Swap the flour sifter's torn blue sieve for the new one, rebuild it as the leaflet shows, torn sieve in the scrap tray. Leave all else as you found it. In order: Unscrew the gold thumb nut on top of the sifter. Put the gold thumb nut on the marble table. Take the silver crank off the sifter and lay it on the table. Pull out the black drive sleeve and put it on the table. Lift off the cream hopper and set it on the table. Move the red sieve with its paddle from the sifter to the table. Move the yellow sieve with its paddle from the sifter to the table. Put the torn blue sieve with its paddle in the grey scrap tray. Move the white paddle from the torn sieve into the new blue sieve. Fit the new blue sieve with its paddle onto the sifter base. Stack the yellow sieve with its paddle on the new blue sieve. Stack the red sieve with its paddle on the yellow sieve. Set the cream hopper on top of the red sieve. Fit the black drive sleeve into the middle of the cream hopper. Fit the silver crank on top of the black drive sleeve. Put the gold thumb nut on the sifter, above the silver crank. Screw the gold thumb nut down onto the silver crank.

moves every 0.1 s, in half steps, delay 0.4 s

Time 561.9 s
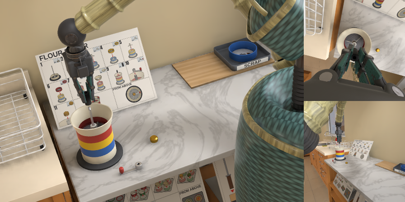C535 R422731597500600500593500537017e528617596

R502538499
R500554500e482522508
R500574500e474530511
R500562500e478526510
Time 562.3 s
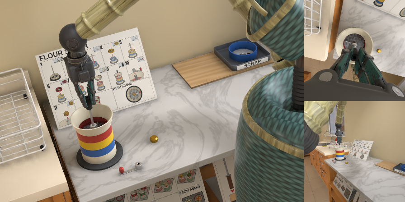C535 R422736597500600500593500537017e525619597

R502538499
R501524497
R499520498
R500512500
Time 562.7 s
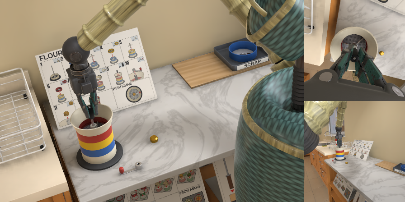C535 R422749597501600500593500537017e521624598

hold
hold
hold
R500500500500500500525
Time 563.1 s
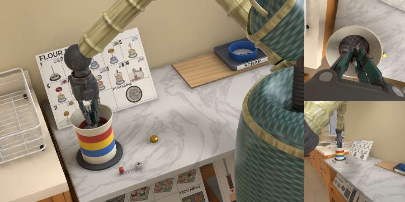C535 R422753597500600500593500537017e519626598

hold
hold
hold
R499496498
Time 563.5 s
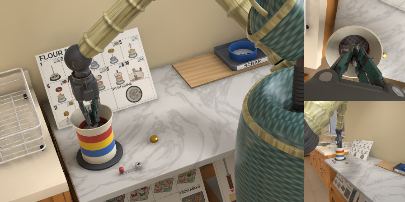C535 R422753597500600500593500537018e519626598

R499480498
R500456500
R502428499e528472497
R507414496e537466496
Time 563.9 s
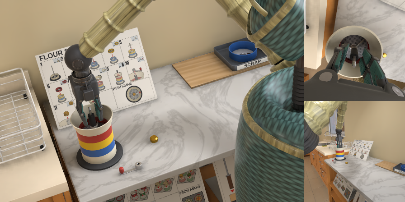C535 R422753597500600500593500537042e519626598

R533434480e545458489
R563470460e552456485
R582502447e549458483
R585524446e540464482
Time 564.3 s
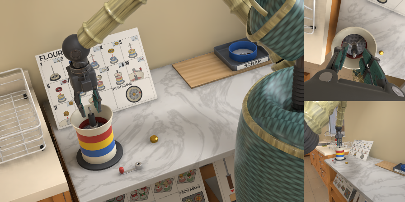C535 R422739596500600500593500537042e525619597

R581546452e524476484
R572562457e508488485
R559580463e485502488
R544594473e463516491
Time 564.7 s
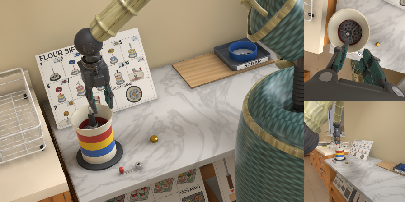C535 R438738586499600500593501537042e536610593

R530602482e446528491
R522604484e439534489
R523600486e436536486
R521592487e440538484
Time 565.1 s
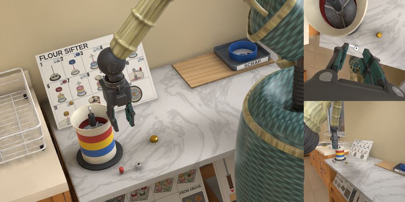C535 R451755578500600500593500537042e533610590

R514572491
R507550496
R504524499
hold
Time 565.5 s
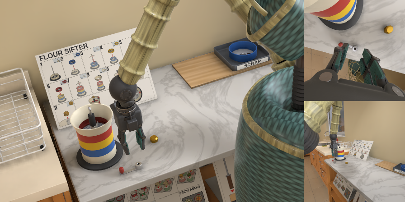C535 R456777575500600500593500537042e519618587

hold
hold
R497518499
R497534499
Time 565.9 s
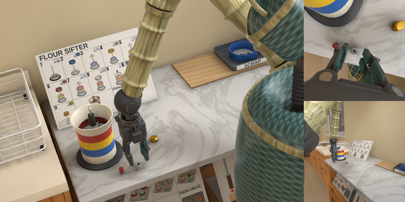C535 R457784574500600500593500537042e515621586

R499540498
R500536500
R502522499
hold
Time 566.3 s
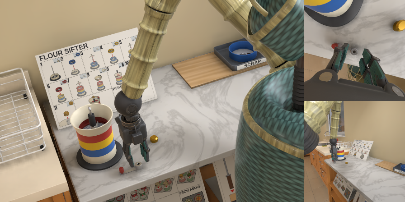C535 R457788574500600500593500537042e512624585

hold
R500498500500500500473
hold
hold
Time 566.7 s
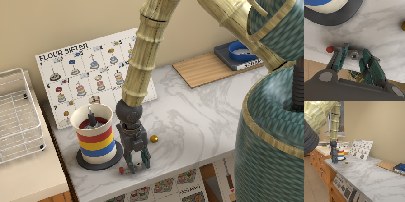C535 R457793574500600500593500537042e508627584

hold
hold
hold
R500496500500500500495
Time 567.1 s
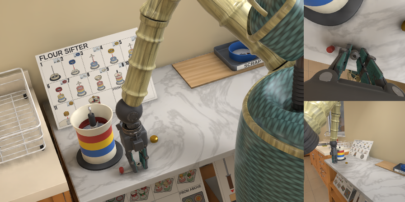C535 R457793574500600500593500537019e508627584

R500480500e516488509
R500456500e534474512
R500426500e553456512
R499406498e568448513
R500394500e578444512
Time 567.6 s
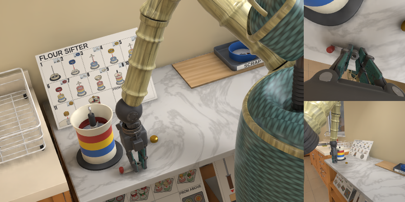C535 R457791574500600500593500537019e509626585

R500392500e580448513
R500390500e580452511
R497390499e577458508
R487396506e565470510
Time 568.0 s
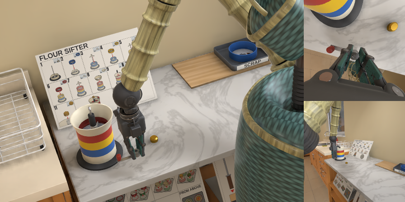C535 R457772574500600500593500537019e523615586

R470402516e549480513
R446422533e519500519
R425444546e491518522
R412464553e467530522
